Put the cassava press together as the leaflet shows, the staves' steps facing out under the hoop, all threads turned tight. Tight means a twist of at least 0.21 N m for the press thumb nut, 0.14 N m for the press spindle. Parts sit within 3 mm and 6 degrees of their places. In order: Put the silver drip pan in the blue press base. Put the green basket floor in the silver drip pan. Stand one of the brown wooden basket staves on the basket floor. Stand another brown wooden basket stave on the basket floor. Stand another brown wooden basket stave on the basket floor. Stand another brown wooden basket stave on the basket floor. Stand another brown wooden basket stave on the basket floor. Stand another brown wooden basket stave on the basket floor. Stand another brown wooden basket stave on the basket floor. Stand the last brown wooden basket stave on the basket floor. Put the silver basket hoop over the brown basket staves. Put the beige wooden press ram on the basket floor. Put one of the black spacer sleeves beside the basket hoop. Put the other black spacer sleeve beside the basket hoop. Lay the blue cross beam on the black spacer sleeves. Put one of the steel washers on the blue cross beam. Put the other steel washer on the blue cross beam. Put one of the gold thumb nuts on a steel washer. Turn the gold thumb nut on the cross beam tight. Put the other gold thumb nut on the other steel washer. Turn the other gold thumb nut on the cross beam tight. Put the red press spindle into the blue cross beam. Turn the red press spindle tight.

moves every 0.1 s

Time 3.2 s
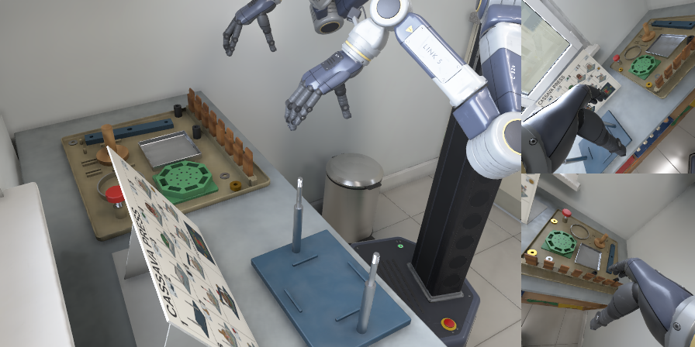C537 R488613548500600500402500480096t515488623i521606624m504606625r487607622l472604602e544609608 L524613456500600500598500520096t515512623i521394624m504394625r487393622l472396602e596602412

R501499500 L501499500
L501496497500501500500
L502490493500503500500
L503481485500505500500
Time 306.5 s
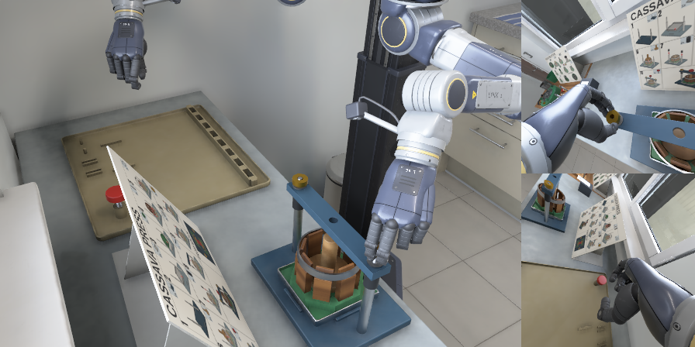C537 R427612491500600500502500400020t516523606i517571608m506543574r490541566l479539560e441576591 L540624376497600498541503591019t516472624i523436625m506441625r490457556l478458551e621594436

L500505501
L500505501500502500500
L500503501500515500500
L499500502500530500500
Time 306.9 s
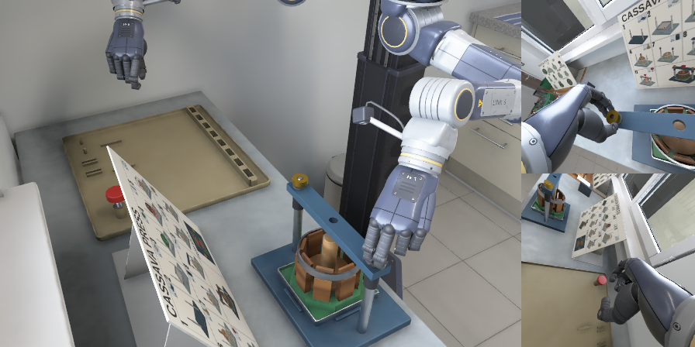C537 R427612491500600500502500400020t516523606i517571608m506543574r490541566l479539560e441576591 L540626376497600499555502584019t516472624i523436625m506440625r490457556l478458551e621596437

L499500501500540500500t500479493m499508496e499505501
L499500501500544500500
L499500502500547500500
L499500501500549501500
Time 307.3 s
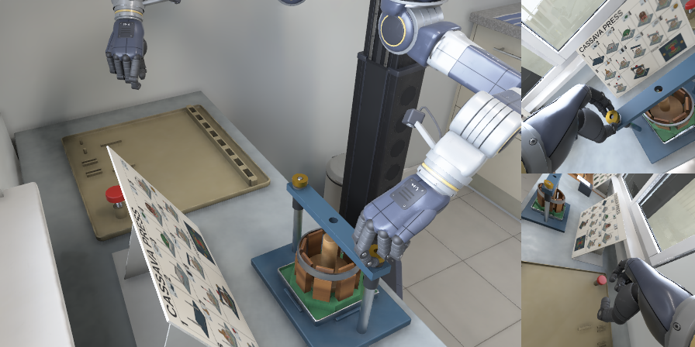C537 R427612491500600500502500400020t516523606i517571608m506543574r490541566l479539560e441576591 L540626375497600501592502540019t515472624i523436625m506440625r490457556l478458551e618598435

L499500501500551501500e468492476
L499500502500552500500
L499500502500548500500
L499499502500542500500
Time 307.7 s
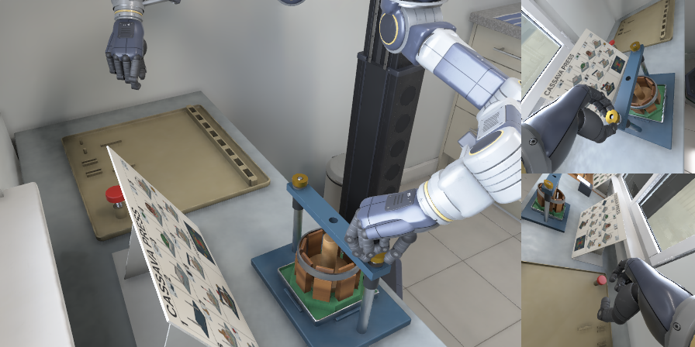C537 R427612490500600500502500400020t516523606i517571608m506543574r490541566l479539560e441576591 L539627375498600504591503459019t515472624i523435625m506440625r490457556l478458551e602593425

L499499502499529500500
L500499502t501481494
L501499502500503499500
hold
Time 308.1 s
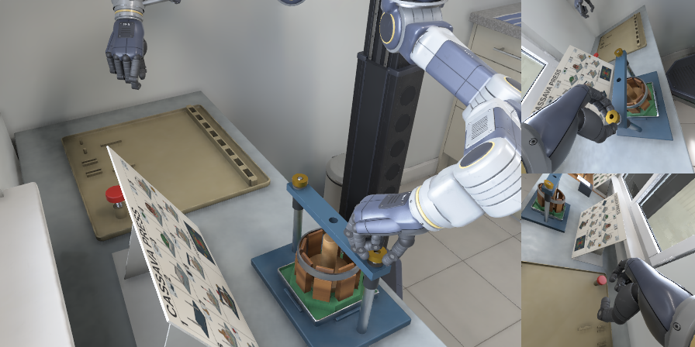C537 R427612491500600500502500400020t516523606i517571608m506543574r490541566l479539560e441576591 L539626376499600504582503443019t515472624i523436625m506440625r490457556l478458551e594590421

L501499502500500500500
hold
hold
Lt500486497i499509498m500506498
Lt500496499i500503499m500502499
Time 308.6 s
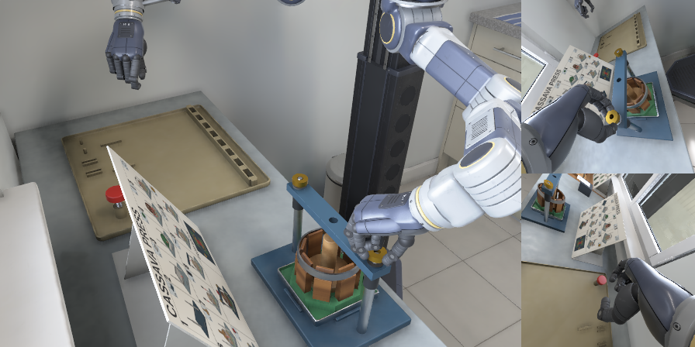C537 R427612491500600500502500400020t516523606i517571608m506543574r490541566l479539560e441576591 L539626376498600504582503443019t515472624i523435625m506440625r490457556l478458551e594590421

Lt500501500i500499500m500499500
Lt500502500i500497500m500498500
Lt500503500i500497500m500497500
Lt500504500i500496500m500495500
Lt500505500i500496500m500490500r500501502l500500503
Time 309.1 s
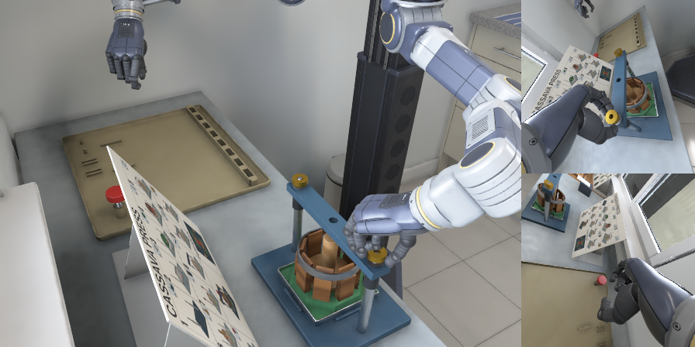C537 R427612491500600500502500400020t516523606i517571608m506543574r490541566l479539560e441576591 L539627376499600504582503443029t515477624i524431626m506435625r490457556l478458551e594590421

Lt500502500r500502506l501502505
Li500498500m501495500r500501504l501503506
Lr500503504l500501503
L499499502r500502504l500500502e500496500
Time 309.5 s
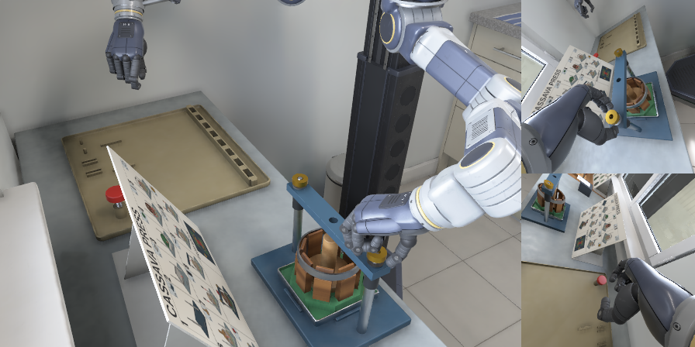C537 R427612491500600500502500400020t516523606i517571608m506543574r490541566l479539560e441576591 L539627376498600504582503443035t515478624i524428626m506428625r490460562l478460557e594590421

L497500504498500499500l500500502
L494501505496498499500
L487500501497493499500r500499501
L482499498499488500500r500499501l501500501
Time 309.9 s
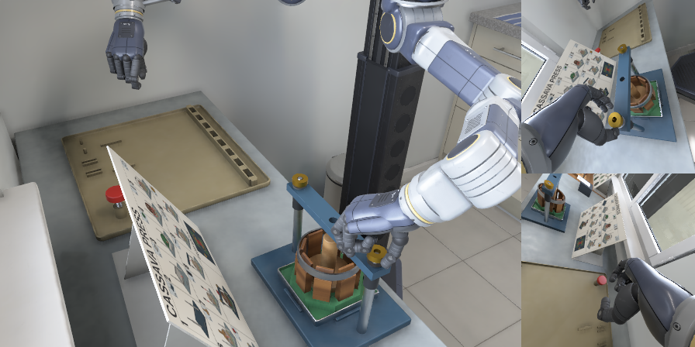C537 R427612491500600500502500400020t516523606i517571608m506543574r490541566l479539560e441576591 L536627376500600500585500447038t515481624i524428626m507428625r490461565l478460558e596590422

L479499503500486500500t501497500r500499501
L482499511500485500500t501494500
L491499517500485500500t503493500r500500501l500501501
L502499520500485501500t506493500e525509511
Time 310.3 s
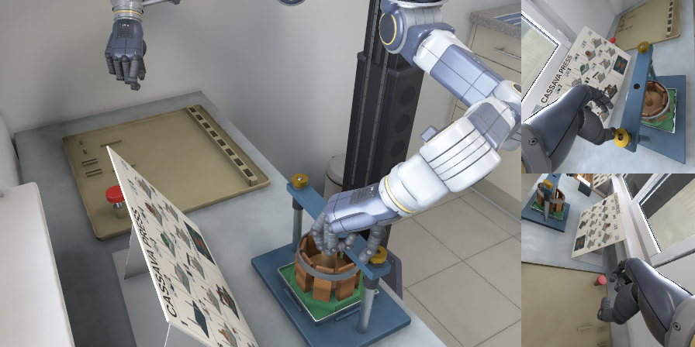C537 R427612490500600500502500400020t516523606i517571608m506543574r490541566l479539560e441576591 L529627379500600500595500469033t509476624i524428626m507428625r490460566l479461560e599594424

L514499516500485501500t509496500
L521500506500484501500t508501500
L521501493501484500500t505505501
L516500484501485500500t501507501
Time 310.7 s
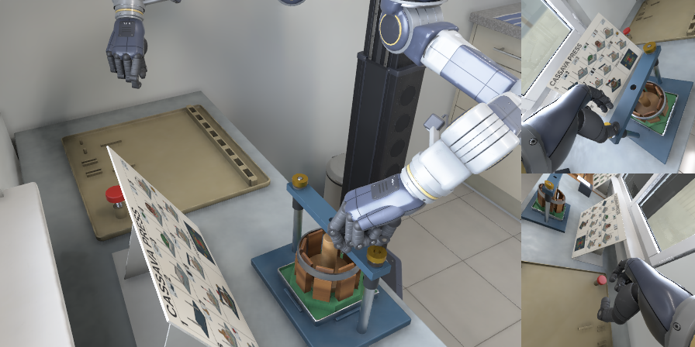C537 R427612491500600500502500400020t516523606i517571608m506543574r490541566l479539560e441576591 L536627380500600500600500491030t521473624i524428626m507428625r490460566l479461560e610597429

L506500479500485500500t498507501
L497500478499485500500t494506501
L488500482499486500500
L482499489500486500500t492495499e493495495
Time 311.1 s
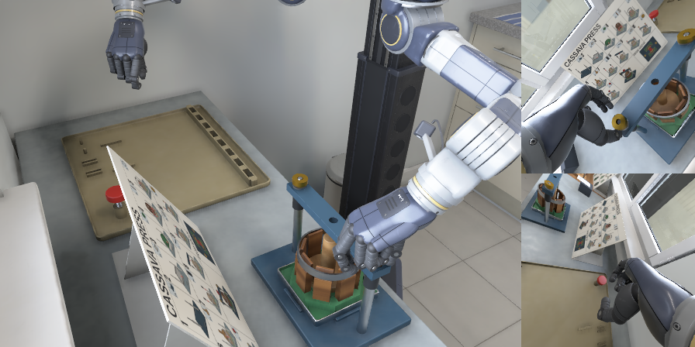C537 R427612490500600500503500400020t516523606i517571608m506543574r490541566l479539560e441576590 L535628371500600501599500514044t516487625i524428626m507428625r490460566l479461560e609596429

L480499501500485501500t495492499e500496499
L483498512499485501500t499490499e505501503
L493498519499485500500t504491499e511502507
L504499522500485500500t508494500e517502511
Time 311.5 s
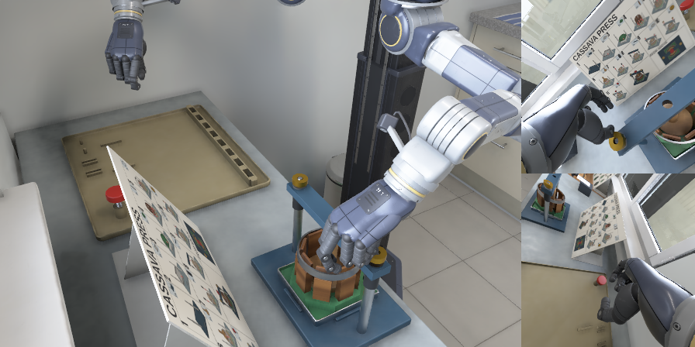C537 R427612490500600500502500400020t516523606i517571608m506543574r490541566l479539560e441576591 L529627375500600500593500536028t509471622i524428626m507428625r490460566l479461560e611595430

L515500516500485500500t509501501e519502513
L522501506500485500500t507507502e517501512
L523501494501485500500t503510502e512498508
L519501484500485500500t499511502
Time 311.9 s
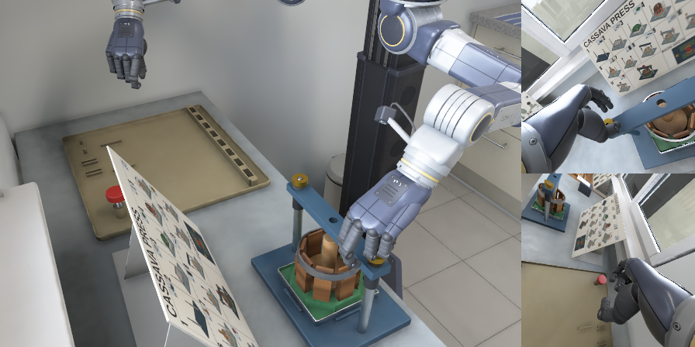C537 R427612491500600500502500400020t516523606i517571608m506543574r490541566l479539560e441576591 L536627376499600501583500556032t524475624i524428626m507428625r490460566l479461560e618595435

L511501478500485500500t495509501
L503501477500485500500t493503500
L491500481499485500500t492496500
L484499489499485500500t494491499
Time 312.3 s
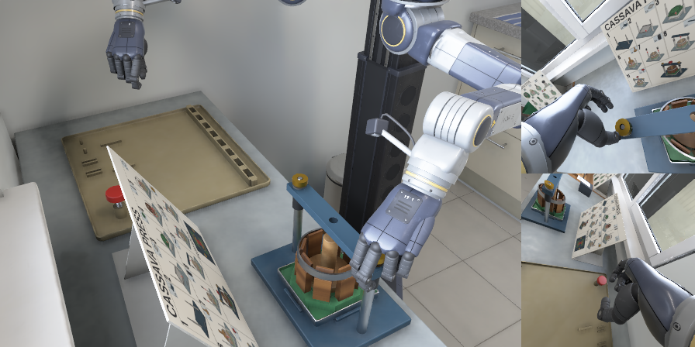C537 R427612490500600500503500400020t516523606i517571608m506543574r490541566l479539560e441576590 L538628368500600500570500571046t515489625i524428626m507428625r490460566l479461560e616594433

L481499502500486500500t498488499
L484499513500486500500t503489499
L493499521500485500500t508493500e502493500
L505500523500485500500t509501501
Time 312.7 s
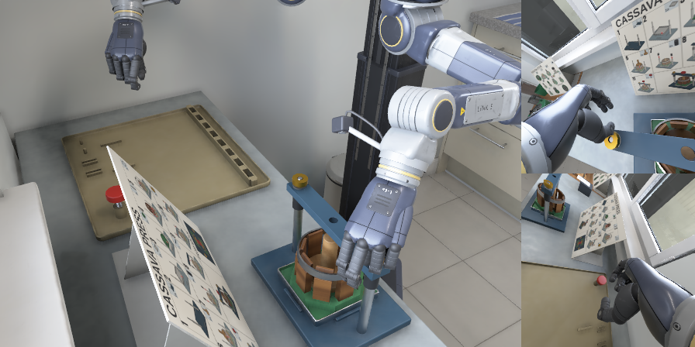C537 R427612490500600500502500400020t516523606i517571608m506543574r490541566l479539560e441576591 L532627371499600500551500586025t513468622i524428626m507428625r490460566l479461560e614591431

L517500517500485499500t507507502
L524501508500484499500t503510502
L525501496500484499500t498511502
L522501487500485499500t494510502
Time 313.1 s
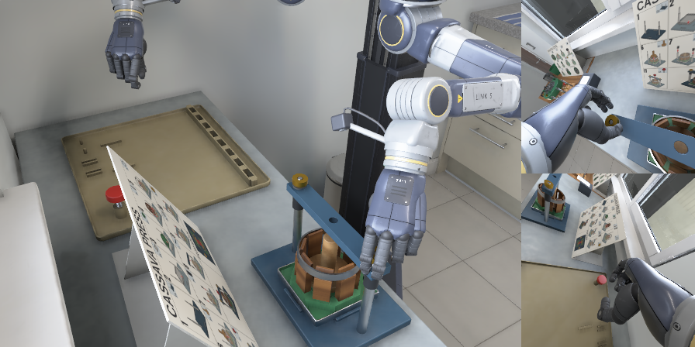C537 R427612491500600500502500400020t516523606i517571608m506543574r490541566l479539560e441576591 L540627374499600500530500595039t523482625i524428626m507428625r490460566l479461560e618591433

L514501480500485499500t492504501e493495494
L504500478500485500500t491496500e486494489
L492500483500485500500t495491499e479494485
L484500492500485500500t499488499e476494484
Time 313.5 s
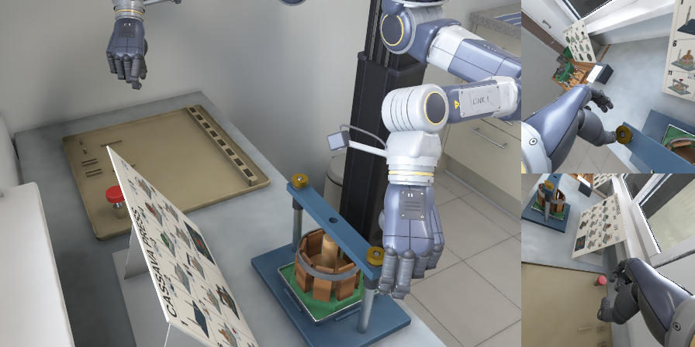C537 R428612490500600500503500400020t516523606i517571608m506543574r490541566l479539560e441576590 L541628366500600501507499600041t507484624i524428626m507428625r490460566l479461560e613589430

L482499505499485500500t505489499
L485499516499485500500t509494500
L494499522500485500500t509502501
L506500524501485499500t507508502
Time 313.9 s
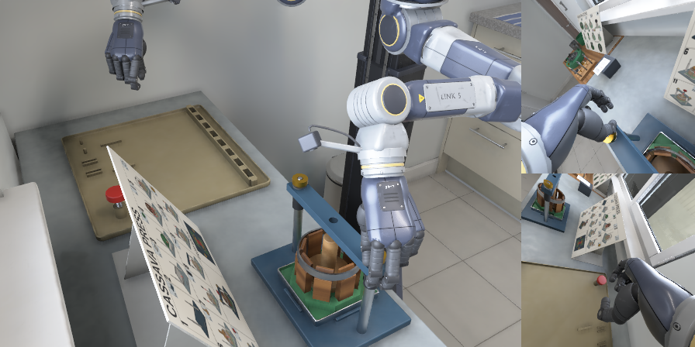C537 R427612490500600500502500400020t516523606i517571608m506543574r490541566l479539560e442576591 L536627370499600500485500599024t518467622i524428626m507428625r490460566l479461560e607587426

L517501519501485499500t502512502
L523501511500485499500t497513502e504499502
L526500500500485499500t493510501e505496502
L523500490500485499500t492503500
